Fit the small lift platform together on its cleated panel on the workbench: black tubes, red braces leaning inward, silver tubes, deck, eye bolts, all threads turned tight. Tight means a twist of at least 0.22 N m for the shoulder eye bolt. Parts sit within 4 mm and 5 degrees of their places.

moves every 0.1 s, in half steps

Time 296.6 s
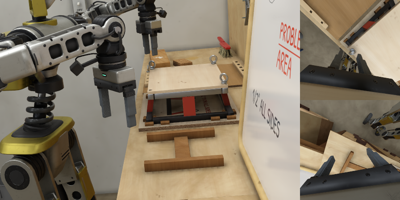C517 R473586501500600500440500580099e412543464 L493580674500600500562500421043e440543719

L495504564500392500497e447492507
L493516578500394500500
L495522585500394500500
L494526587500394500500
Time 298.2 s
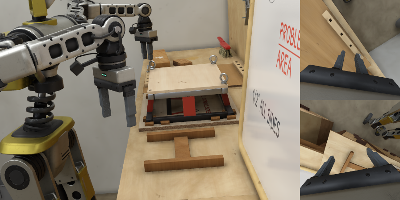C517 R473586501500600500440500580099e412543464 L487600747500600500431500572031e421537719

L493528576502396501500
L497524560503406499500
L496522543501420498500
L498518525500442500500
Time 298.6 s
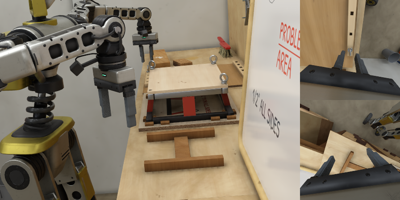C517 R473586501500600500440500580099e412543464 L486605759500600500401500515031e427538720

L499512510500462500500
L502506501502482501500
L500502500
hold
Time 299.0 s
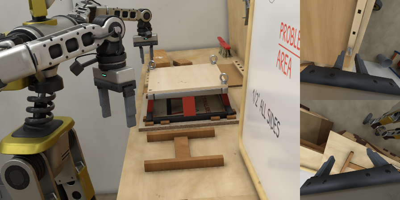C517 R473586501500600500440500580099e412543464 L486606760499600500400499503031e428538720

hold
L500508500
L500516500498500499500
L500526500
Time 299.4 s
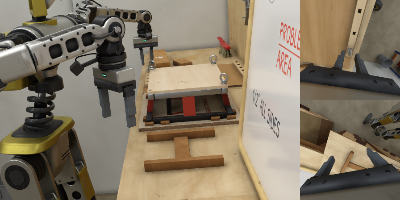C517 R473586501500600500440500580099e412543464 L486609760500600500400500503031e428539720

L500532500
L500530500
L500524500
L500516500501500498500
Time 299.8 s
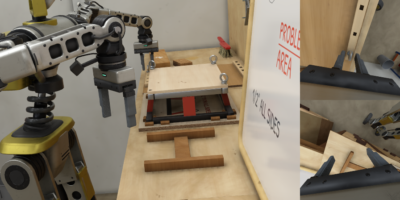C517 R473586501500600500440500580099e412543464 L486615760500600500400500503031e430540720

L500510500
hold
hold
L500500500500500500469
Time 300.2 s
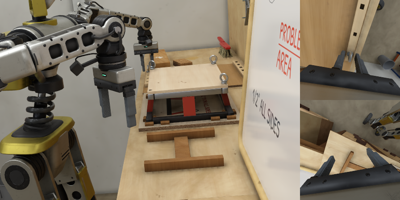C517 R473586501500600500440500580099e412543464 L486615760501600500400501503030e430540720

hold
hold
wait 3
L500492500
L500484500500502500500
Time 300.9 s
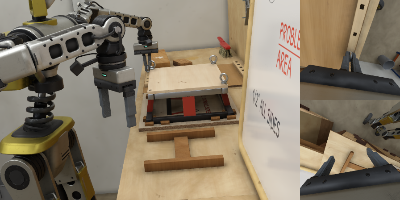C517 R473586501500600500440500580099e412543464 L486615760501600500400501503007e430540720

L501474498500504500500
L501464498500506500500
L504448499500506500500
L509438499500508500500
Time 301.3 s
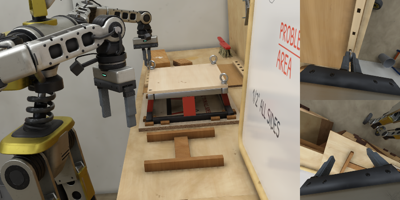C517 R473586501500600500440500580099e412543464 L487607760501600500400501507007e428538720

L515430494500508500500
L520424492499508502500
L523420493499508502500
L526420492500508500500
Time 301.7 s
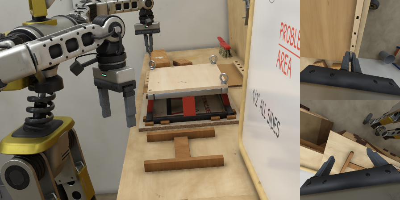C517 R473586501500600500440500580099e412543464 L491590758500600500401500513007e430537720

L525422487500508500500
L523428480500508500500e528512499
L518444460500508500500
L513460437500508500500
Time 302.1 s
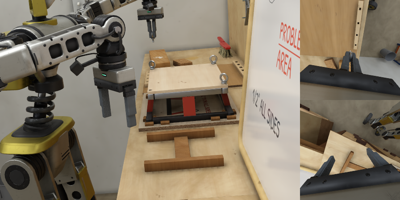C517 R473586501500600500440500580099e412543464 L496575753500600500402500519007e435539719

L505478411500508500500
L500494388500508500500
L495504376498508499500
L495508372498508499500
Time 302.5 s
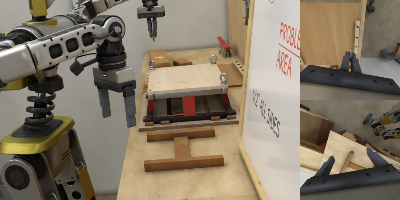C517 R473586501500600500440500580099e412543464 L496572731500600501403500525007e427537720

L495508372497506501500
L495508372497506501500
L495508370497508501500
L495508370497508501500e531516502
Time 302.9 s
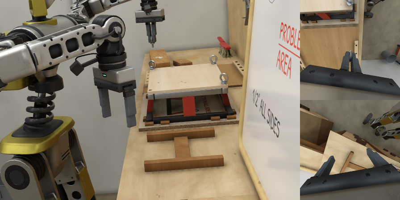C517 R473586501500600500440500580099e412543464 L495574703500600501405500530007e427536720

L495508370498508499500e546520501
L498508368498508499500e566524497
L500508369497508501500
L504508370497508501500
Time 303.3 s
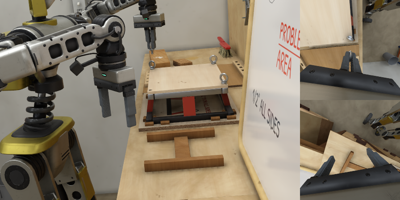C517 R473586501500600500440500580099e412543464 L494576675500600501407500536007e441542719

L505508371497508501500
L504508370498508499500
L502508370498508499500e624528434
L497506370498508499500e612498426
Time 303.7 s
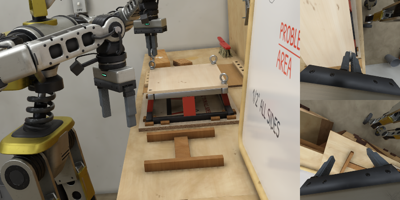C517 R473586501500600500440500580099e412543464 L495577647500600500409500542007e468551708

Re500504500 L492506373500508500500e598472421
Re500506500 L488506373499508502500e588456415
L486506373497508501500e575444409
Re496498499 L485510375498508499500e567456400
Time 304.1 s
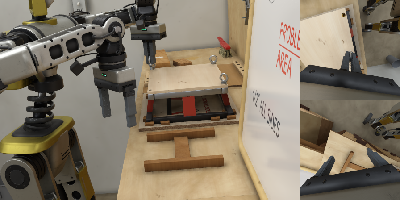C517 R473586501500600500440500580099e412544464 L492579620500600501412500547007e488542689

L489514382498508499500e558478397
L493518396497508501500e545494405
L497522421497506501500
L499526447498504499500
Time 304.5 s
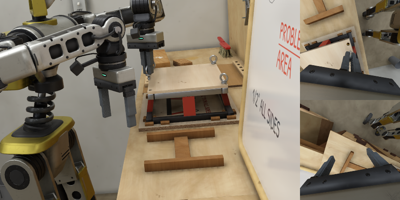C517 R473586500500600500440500580099e412543464 L490582598500600501415500552007e498539668

L500524475498504499500
L501518492
L500510500499502502500
hold
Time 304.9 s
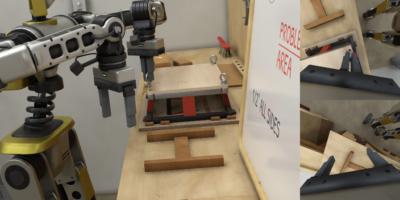C517 R473586501500600500440500580099e412543464 L490586594500600500416500554007e499541665

hold
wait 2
L502502501
L502506501
L502510501
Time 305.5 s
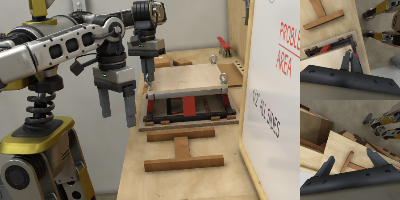C517 R473586501500600500440500580099e412543464 L491587595500600500416500554007e499542666

L502512501
L500514500
L500514500
L500514500
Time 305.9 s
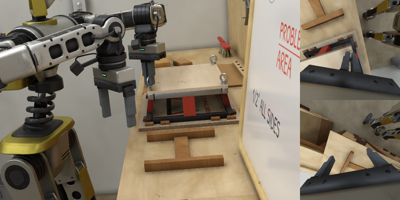C517 R473586501500600500440500580099e412543464 L491589595500600500416500554007e499543666

L500512500
L499508502
hold
L500502500
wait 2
